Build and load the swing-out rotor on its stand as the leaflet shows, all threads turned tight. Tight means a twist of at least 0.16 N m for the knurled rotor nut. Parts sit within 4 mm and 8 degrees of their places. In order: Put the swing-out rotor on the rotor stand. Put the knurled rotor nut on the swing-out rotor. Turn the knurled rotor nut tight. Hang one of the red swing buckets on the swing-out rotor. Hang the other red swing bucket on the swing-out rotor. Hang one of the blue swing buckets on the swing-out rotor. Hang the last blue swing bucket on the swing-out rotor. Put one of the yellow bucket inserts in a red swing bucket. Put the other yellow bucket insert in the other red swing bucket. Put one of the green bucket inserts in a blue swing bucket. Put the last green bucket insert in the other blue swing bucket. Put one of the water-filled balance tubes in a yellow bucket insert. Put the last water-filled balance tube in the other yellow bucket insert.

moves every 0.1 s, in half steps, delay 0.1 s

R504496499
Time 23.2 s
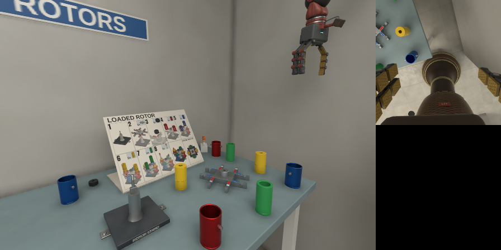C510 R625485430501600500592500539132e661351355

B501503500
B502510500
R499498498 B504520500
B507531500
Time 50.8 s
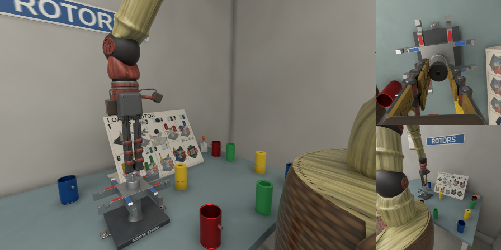C510 R463544358500600500445500584031e529397332

R502500499
R500504500499500502500
R500508500
R502508499
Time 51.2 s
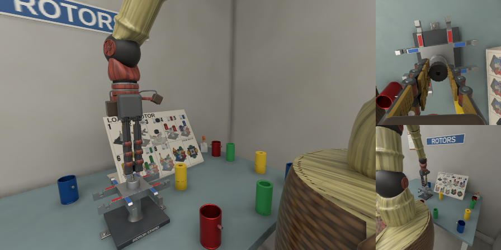C510 R463545358499600500445500584031e529398332

R504508499
R502508499
R502508499
R502508499
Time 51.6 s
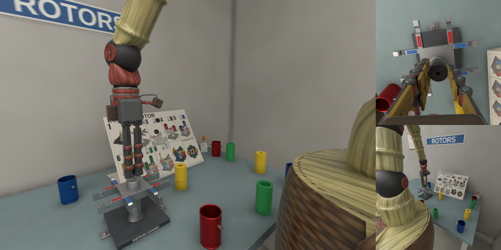C510 R463548358499600499445500584031e528399333

R504508499
R504506499
R504504499
hold
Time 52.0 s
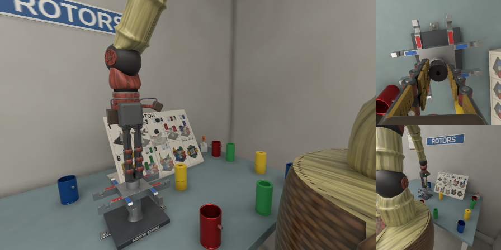C510 R463550358499600499445500584031e526400333

hold
R502498501500542500500
R502498501500584500500
R502498501500602500500
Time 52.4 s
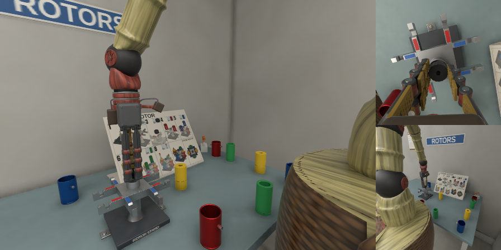C510 R463550358499600499464500593031e526400333

R502498501500604500500
R502498501498604501500
R502498501498602501500
R502498501499602498500
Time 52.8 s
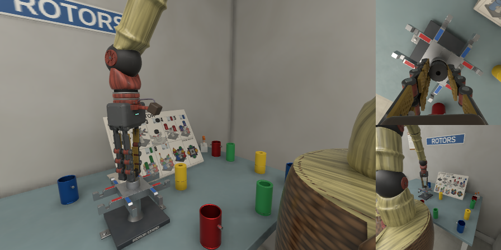C510 R463550358499600499538501593031e526400333

R502498501499604498500
R504498501500604500500
R504498501500602500500
R504498501500602500500
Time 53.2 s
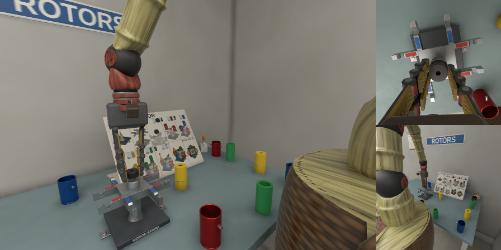C510 R463550358500600499591501541031e526401333

R504498501500604500500
R504498501500604500500
R504498501500604500500
R504498501500604500500
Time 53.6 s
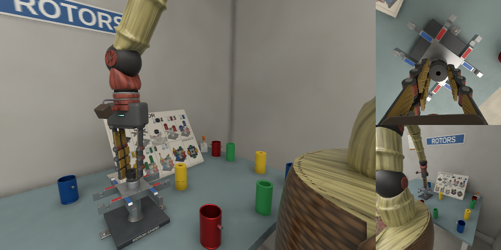C510 R463551358499600499594500467031e526401333

R504498499500602500500
R504498499499602498500
R504498499498604499511
R504498499498602501500
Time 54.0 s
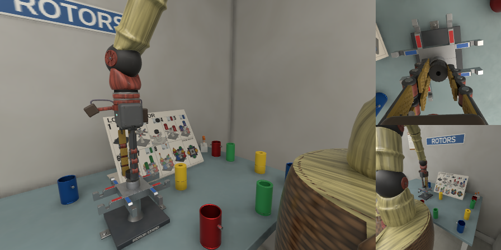C510 R463551358500600499545500411031e526401333

R504498499500594500500
R502498499500560500500
R502498499500522500500
hold
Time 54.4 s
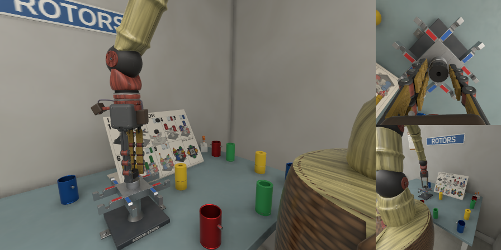C510 R463551359499600499492499400041e526401333

hold
hold
hold
R502496499500456500500
R502496499502410499500
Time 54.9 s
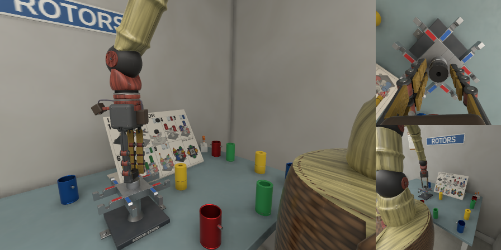C510 R463551358499600499495499400042e526401333

R502496499502392501500
R502496499501392502500
R504496499500392500500
R504496501502392499500
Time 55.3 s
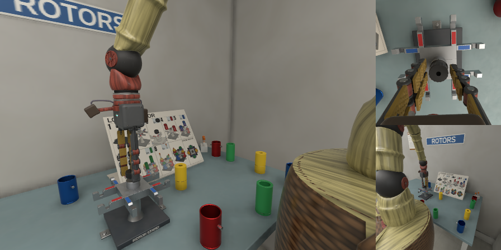C510 R463551359499600499568500427042e526401333

R502496499501392502500
R502496499501392502500
R502496499502392499500
R502496499502392499500
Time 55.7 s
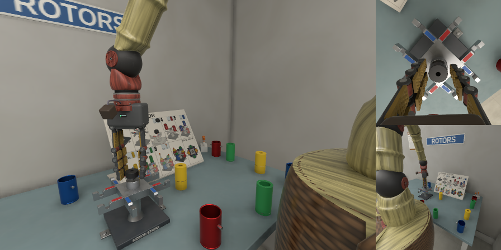C510 R463551359499600499600501498042e526401333

R502498499501392502500
R502498499501392502500
R504496499502392499500
R503496497502392499500
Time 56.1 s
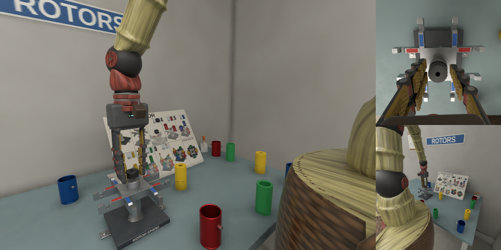C510 R463551359499600499570501571042e526401333

R501496498501392502500
R502496499501392502500
R504496499502392501500
R504498499502392499500
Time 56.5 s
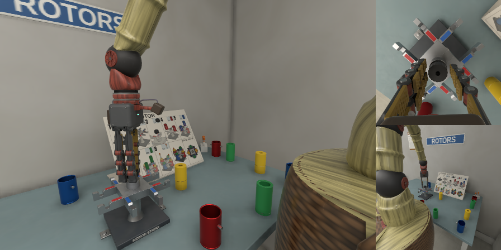C510 R463551359499600499497501600042e526401333

R501498498500392500500
R501496498501392502500
R504496499502392501500
R504496499502392501500
